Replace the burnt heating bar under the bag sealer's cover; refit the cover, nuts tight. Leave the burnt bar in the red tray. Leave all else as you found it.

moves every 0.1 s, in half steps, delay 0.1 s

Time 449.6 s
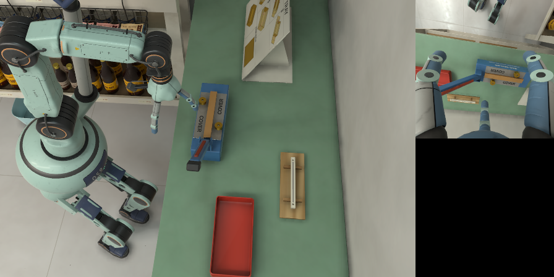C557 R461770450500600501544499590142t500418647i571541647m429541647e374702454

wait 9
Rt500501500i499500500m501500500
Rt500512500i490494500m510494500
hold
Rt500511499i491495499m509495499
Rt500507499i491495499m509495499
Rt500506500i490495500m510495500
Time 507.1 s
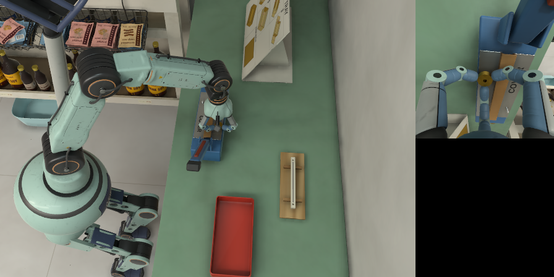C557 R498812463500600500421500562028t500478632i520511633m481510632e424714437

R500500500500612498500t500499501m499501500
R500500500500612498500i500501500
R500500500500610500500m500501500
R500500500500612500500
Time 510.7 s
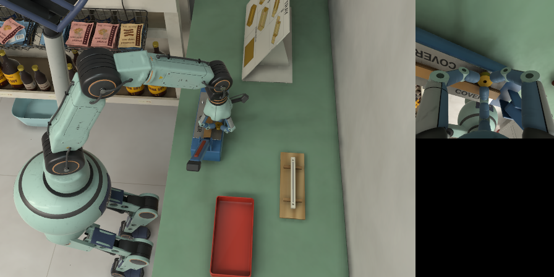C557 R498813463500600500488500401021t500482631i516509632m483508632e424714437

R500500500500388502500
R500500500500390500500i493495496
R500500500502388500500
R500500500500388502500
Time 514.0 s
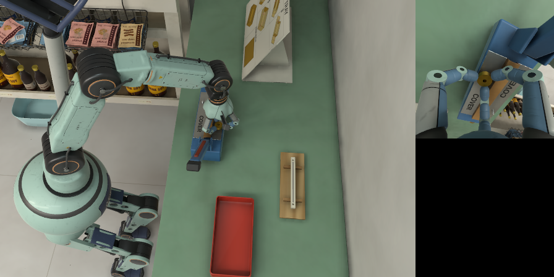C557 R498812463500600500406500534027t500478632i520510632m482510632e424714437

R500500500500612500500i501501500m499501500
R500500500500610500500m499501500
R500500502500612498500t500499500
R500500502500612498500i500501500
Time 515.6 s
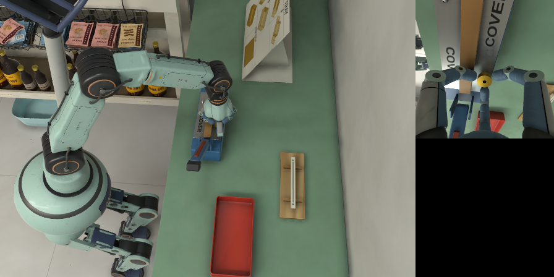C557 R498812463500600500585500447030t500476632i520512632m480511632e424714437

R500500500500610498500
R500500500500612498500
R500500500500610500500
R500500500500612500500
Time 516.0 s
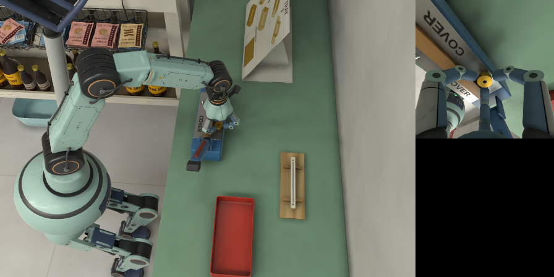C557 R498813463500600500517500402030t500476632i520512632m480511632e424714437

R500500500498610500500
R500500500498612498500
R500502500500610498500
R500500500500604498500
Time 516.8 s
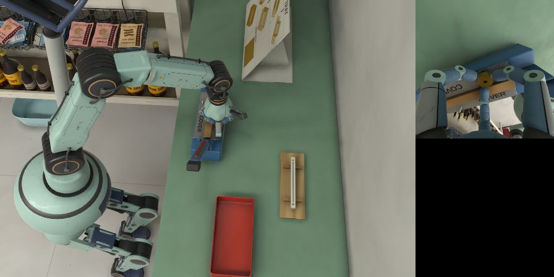C557 R498813463500600500413500451030t500476632i520512632m480511632e424714437

Rt500505500i496498500m504498500
R500500500500498500500
R500500500500496500500i496498500
R500500500500490500500t500503501i496497500m499500500
R500500500500476500500t500498501i499499500m501500500
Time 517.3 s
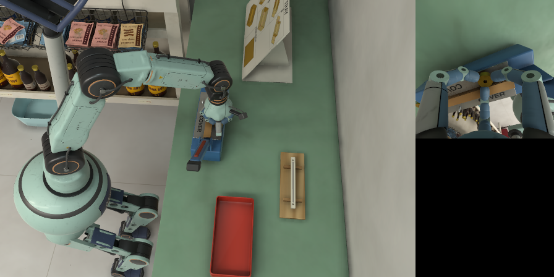C557 R498813463500600500414500449023t500481632i517510633m483510633e424714437

R500500500500442502500t500501499i496498497m505498498
R500500500500408502500t500503497i494496495m508496496
R502500500500392500500t500503498i495496496m505497497
R502500502500390500500t500503498i495495496m505497497
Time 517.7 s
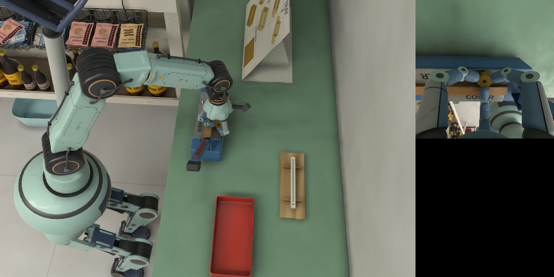C557 R498813463500600500450500413021t500481632i516511632m484509632e424714437

R502500502500390502500t500504498i495495496m506497496
R502500502500386502500i494494496m507496496
R500498502502388500500t500505497i493494495m508496495
R500498502502388500500
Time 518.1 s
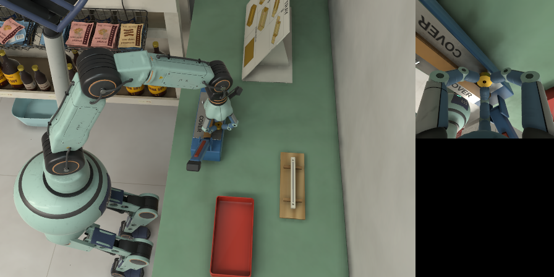C557 R498813463500600500531500405021t500481632i515511632m484509632e424714437

R500500502500388502500
R500498502500388502500i493493495
R500498502500390502500
R500498502500388500500
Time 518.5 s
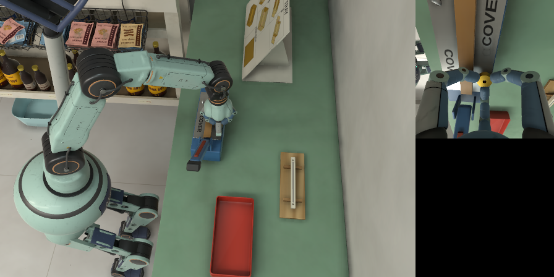C557 R498813463500600500591500459021t500481632i515510632m484509632e424714437

R500498502500388500500
R500498500500386502500
R500500500500388502500
R500498500500388502500
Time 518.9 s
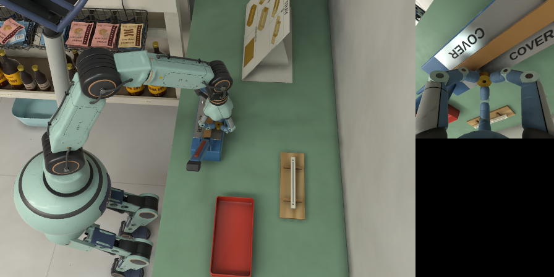C557 R498813463500600500591500541021t500481632i515510632m484509632e424714437

R498498500500390500500
R500500500500388500500
R500498500500388502500
R500498500500388502500
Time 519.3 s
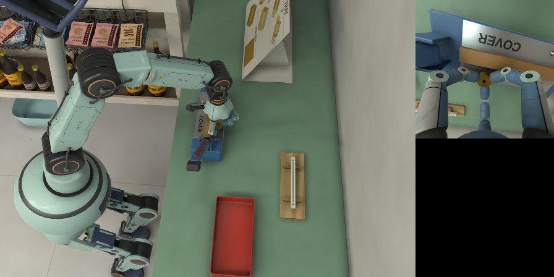C557 R498812463500600500532500595021t500481632i516510632m485509632e424714437

R500500500500388500500
R500498500500388500500
R500498498500388502500
R500500498500388502500
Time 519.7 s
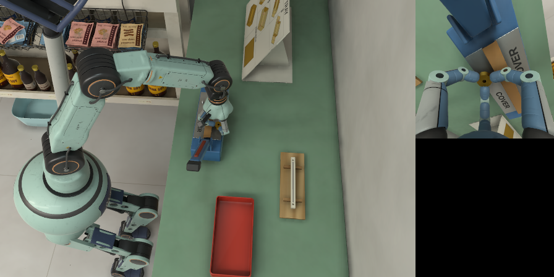C557 R498812463500600500450500587021t500481632i516510632m485509632e424714437

R500498500500390500500
R502498500500390500500
R502498500500388500500
R502498500500394502500
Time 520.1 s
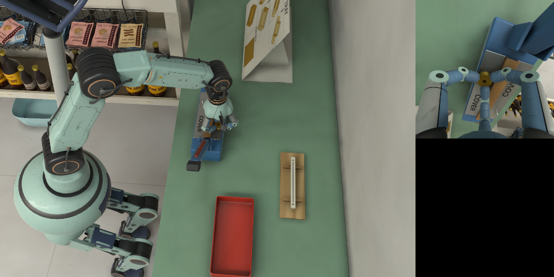C557 R498812463500600500402500522021t500481632i516510632m485509632e424714437

R502498500500436500500m507495495
R502500500500476500500
hold
hold
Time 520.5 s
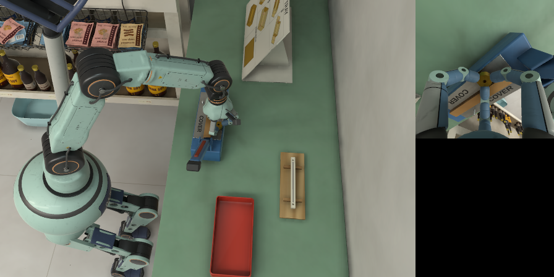C557 R498812463500600500402500482021t500481632i516510632m485509632e424714437

R502498500500504500500t500503498i495495496m505496496
R502500500500512500500t500501500i498498499m502499499
R502500500500548500500t500499500i501501500m499500500
R502500500500586498500t500497500i503502500m497501500
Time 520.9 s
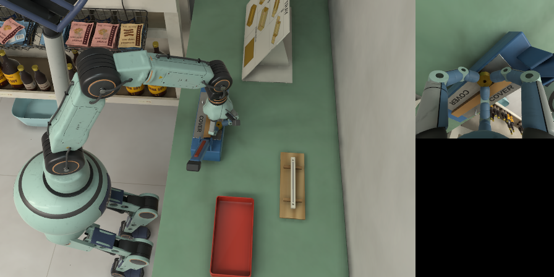C557 R498812463500600500401500489022t500481632i516510632m485510632e424714437

R502500500500606498500t500496500m497501500
R500500500500606500500t500497500
R500500500500608500500t500499500i502501500m498501500
R500500500500606498500
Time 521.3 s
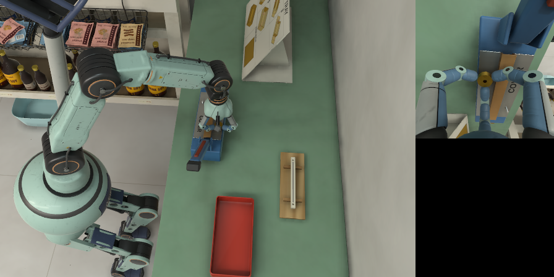C557 R498812463500600500421500561028t500477632i519511632m482511632e424714437

R500500500500606498500
R500500500500606500500t500500501m499500501
R500500500500606500500
R500502500500604500500
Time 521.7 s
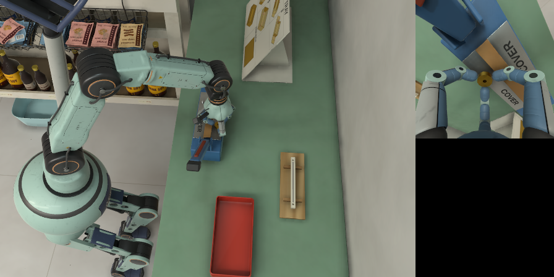C557 R498812463500600500489500599030t500477632i520512632m480511632e424714437

R500500500500606500500
R500500500500606500500
R500500500500606498500
R500500500500606498500
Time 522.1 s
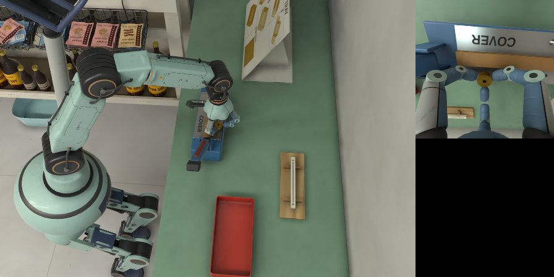C557 R498812463500600500563500577030t500477633i520512632m480511633e424714437

R500500500500606500500
R500500500500606500500
R500500500500606498500
R500500500500606498500
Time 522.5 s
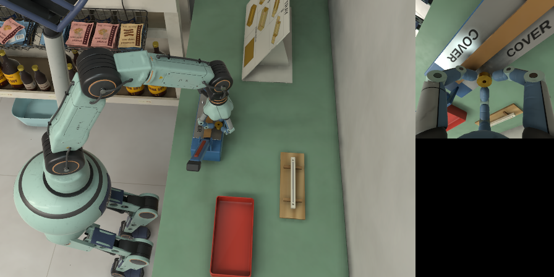C557 R498812463500600500600500508030t500477633i520512632m480511633e424714437

R500500500500606500500
R500502500500600500500
R500502500500562500500
R500500500500524500500
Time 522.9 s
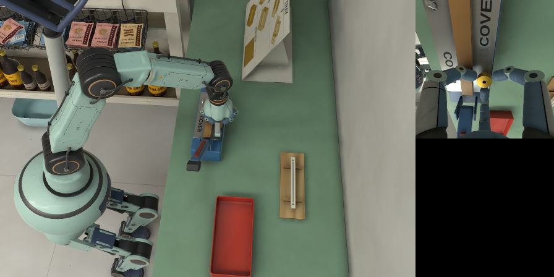C557 R498813463500600500580500439030t500477633i520512632m480511633e424714437

hold
hold
R498500500500498500500t500505500i496497500m505498500
R498500500500496500500
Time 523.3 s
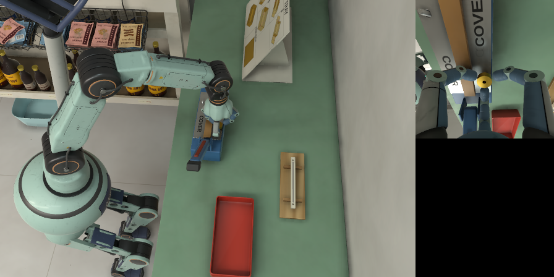C557 R498813463500600500577500436030t500477633i520512632m480511633e424714437

R498500500500492500500t500505500i496497500m505497500
R500500500500482500500t500499500i500499500
R500500500500450500500t500501498i497498497m503498497
R500500500500416500500t500504496i493496495m507496494
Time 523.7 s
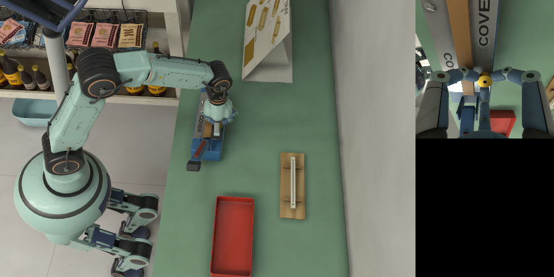C557 R498812463500600500584500446023t500480633i518510633m483509634e424714437

R500500500500398500500t500506496i492495495m509496494
R500500500500396502500t500506497i492495496
R500498502500396502500m509497495
R500498502500394502500i493495496
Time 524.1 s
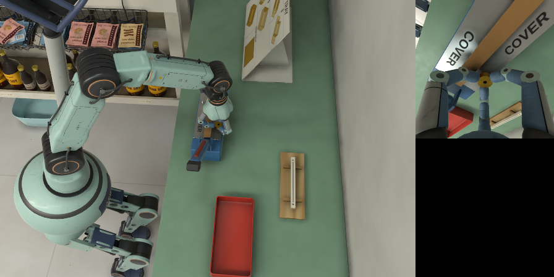C557 R498813463500600500599500517021t500481632i516510632m484508632e424714437

R500498500500394500500
R500498500500396500500
R500498502500394502500
R500498502500394502500
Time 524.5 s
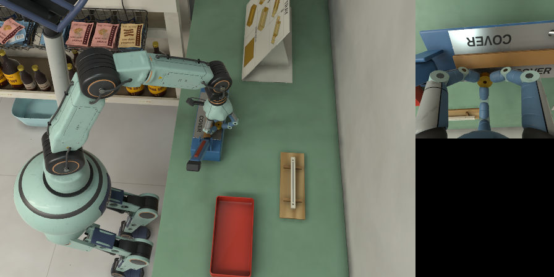C557 R498813462500600500558500581021t500481632i516509632m483508632e423714437

R500498502500396500500
R500498502500396500500
R500498502500394502500
R500498502500396502500
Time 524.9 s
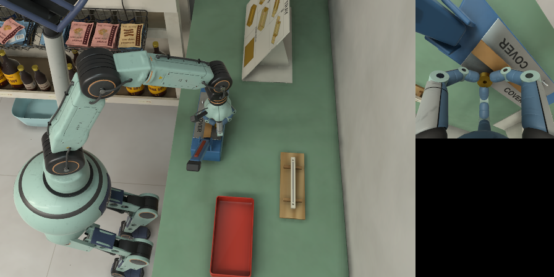C557 R498813463500600500483500599021t500481632i516509632m484508632e424714437

R498498502500396500500
R498498502500396500500
R498498502500396500500m510498495
R500500500500396502500
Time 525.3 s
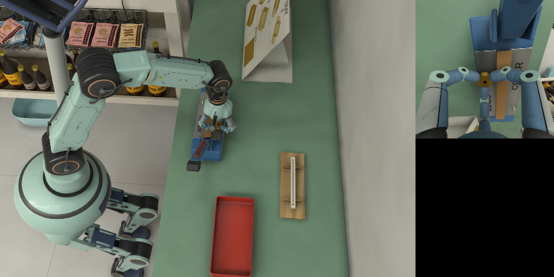C557 R498812463500600500419500558021t500481632i517508632m484508632e424714437

R500500500500396502500
R500500500500402500500
R498496500500438500500
R498494500500478500500
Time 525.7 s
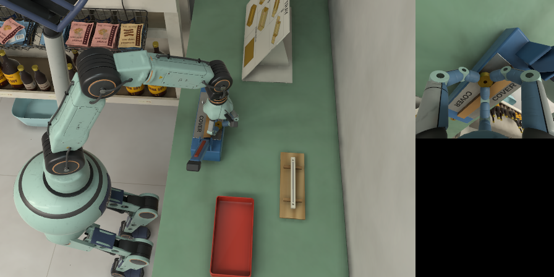C557 R498812463500600500401500490021t500482632i517508632m485509632e424714437

hold
R500498500i491496494m508496495
hold
hold
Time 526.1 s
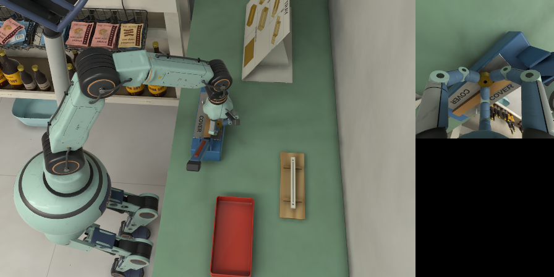C557 R498812463500600500401500486021t500482632i517508632m485509632e423714437

R500492500500504500500
R500484500500508500500
R502474498500508500500
R511470495500508500500
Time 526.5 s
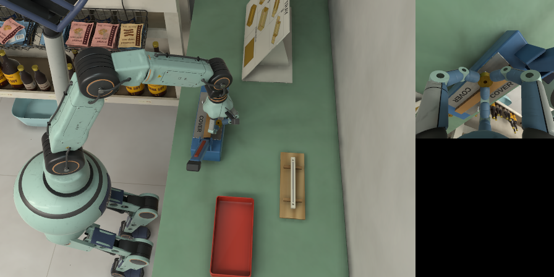C557 R498809463500600500401500490021t500482632i517508632m485509632e423714437

R534468487500526500500
R556476475500550500500
R569496467500576500500
R574520462500596500500i490497494m507496495
